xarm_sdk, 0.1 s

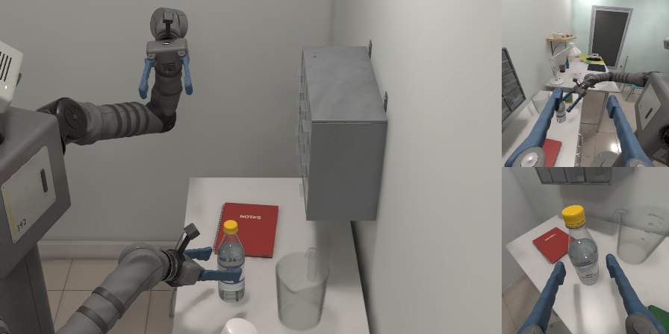R 538 71 119, 38 78 -50, 90 -44 0, 85. L 322 283 426, 37 -90 -22, -93 -36 -9, 92. Camera 1057 -1163 1299, -28 78 -56, 94 34 0
right.set_servo_cartesian([538.3, 70.8, 118.9, 180.0, -59.7, 64.1])
right.set_gripper_position(586)
left.set_servo_cartesian([322.2, 283.2, 426.3, -157.3, -76.1, -90.8])
left.set_gripper_position(632)

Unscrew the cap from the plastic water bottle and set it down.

right.set_servo_cartesian([549.8, 94.3, 96.9, 180.0, -59.7, 64.1])
left.set_servo_cartesian([372.8, 252.4, 423.1, -125.7, -59.7, -120.0])
left.set_gripper_position(577)
